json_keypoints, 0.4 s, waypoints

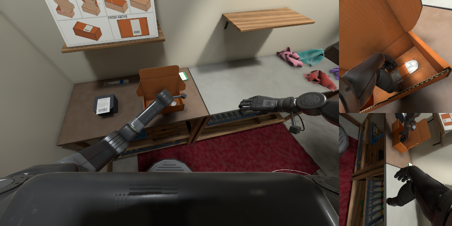R 387 -431 893, 32 -12 -94, 36 93 0, 69, tips 15 5 125, 21 89 126, 4 89 125, -13 90 122, -27 89 109. L 517 25 780, 0 0 -100, -98 -19 0, 56, tips 14 -11 124, 21 -82 126, 3 -82 125, -13 -83 122, -27 -84 110. Base. Head 0 58. Camera 67 -3 1410, 52 0 -86, 0 -100 0
{"right": {"points": [349.1, -417.0, 1005.8, 371.4, -473.0, 892.9, 403.3, -390.0, 893.0], "thumb": [14.7, 5.0, 124.7], "index": [21.0, 88.8, 125.5], "middle": [3.9, 89.0, 125.2], "ring": [-12.5, 89.8, 121.6], "little": [-27.1, 88.5, 109.3]}, "left": {"points": [516.6, 24.5, 899.9, 479.3, 17.3, 779.8, 554.2, 31.9, 779.9], "thumb": [14.5, -10.9, 124.4], "index": [20.8, -82.5, 125.6], "middle": [3.5, -81.9, 125.1], "ring": [-12.6, -82.6, 121.7], "little": [-27.0, -83.8, 109.6]}, "base": [0.0, 0.0, 0.000], "head": [0.000, 1.013]}

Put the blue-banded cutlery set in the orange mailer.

{"right": {"points": [349.4, -416.9, 1005.8, 371.5, -473.1, 892.9, 403.5, -389.8, 893.0], "thumb": [14.7, 5.2, 124.7], "index": [20.9, 88.5, 125.5], "middle": [3.9, 88.6, 125.2], "ring": [-12.5, 90.0, 121.6], "little": [-27.9, 92.0, 108.0]}, "left": {"points": [516.8, 24.7, 928.1, 479.2, 17.4, 808.0, 554.9, 32.1, 808.2], "thumb": [14.6, -9.9, 124.4], "index": [20.8, -83.2, 125.5], "middle": [3.5, -81.7, 125.1], "ring": [-12.5, -83.4, 121.7], "little": [-27.9, -85.7, 109.5]}}
